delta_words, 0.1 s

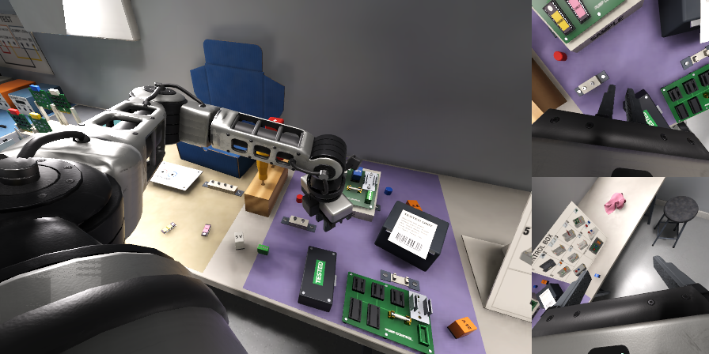R 520 66 -162, 63 74 23, 34 0 -94, 110. L 135 440 364, 16 97 15, 43 7 -90, 19. Base. Head 48 40. Camera 1345, 0 64 77, 100 0 0

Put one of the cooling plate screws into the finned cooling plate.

R right 0 L left 39 down 1 away 34 tipnear 4 cw 10 tipleft 7 B500500500
